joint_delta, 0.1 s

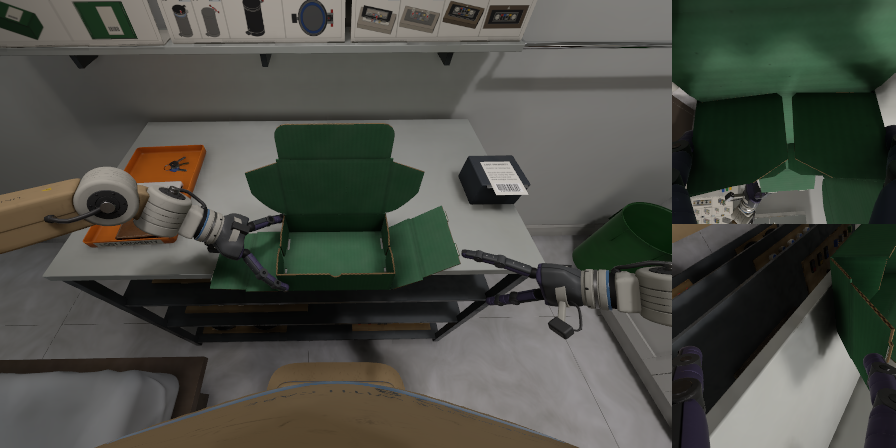R joints 47 90 -86 123 -13 9 52, 312 -292 824, 39 66 -64, 32 55 77, 126, tips 0 -77 146, 0 75 147. L joints 66 48 -86 103 -40 9 -40, 376 106 818, 5 -74 -67, 100 3 3, 126, tips 0 86 140, 0 -76 145. Torso joints 452. Base. Head 0 54. Camera 97 -1 1312, 58 0 -81, 0 -100 0

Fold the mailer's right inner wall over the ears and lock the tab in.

R485472490508521459497494t500506500i500495500 L498498498495500500495500t500479508i500533507 B500500500
